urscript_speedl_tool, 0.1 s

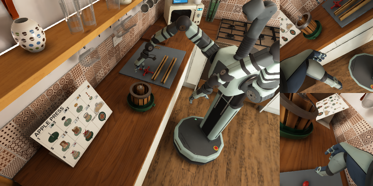R -10 819 965, 3 100 -5, -90 1 -44, 31, tips 13 9 105, 13 69 105, 5 37 62, -8 34 55. L 375 781 636, 39 92 8, 91 -37 -17, 81, tips 13 10 103, 18 -89 104, 3 -89 105, -11 -90 102. Base. Camera 941, -1 75 66, 100 1 0

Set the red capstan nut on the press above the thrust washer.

speedl(in_tool([-0.140, -0.172, 0.082, 0.02, -0.10, 0.07]), a=5) # right
rq_move(155) # right
set_thumb([0.000, 0.000, 0.000]) # right
set_index([0.000, 0.000, 0.000]) # right
set_middle([0.000, 0.000, 0.000]) # right
set_ring([0.000, 0.000, 0.000]) # right
speedl(in_tool([0.000, 0.000, 0.000, 0.00, 0.00, 0.00]), a=5) # left
rq_move(0) # left
set_thumb([0.000, 0.000, 0.000]) # left
set_index([0.000, 0.000, 0.000]) # left
set_middle([0.000, 0.000, 0.000]) # left
set_ring([0.000, 0.000, 0.000]) # left
set_base([0.000, 0.000, 0.00])
